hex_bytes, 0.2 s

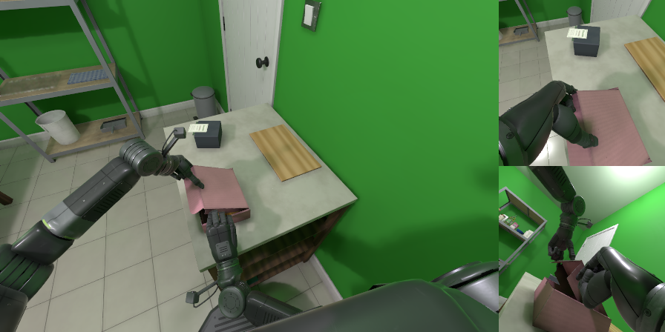R -113 547 280, -28 32 90, -10 -95 31, 0, tips 21 44 80, 17 49 125, 6 44 74, -10 40 66, -22 38 60. L -174 522 409, 56 82 -4, 41 -33 -85, 63, tips 15 8 123, 16 -98 126, 6 -44 74, -10 -40 66, -22 -39 60. Base. Head -15 49. Camera 648, 0 75 66, 100 0 0

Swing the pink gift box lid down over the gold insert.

800800800800800800FFF8008008008008008008008008008008008008008008008008008008008008005EA800800800800800800800800800800800800800800800800800800800800
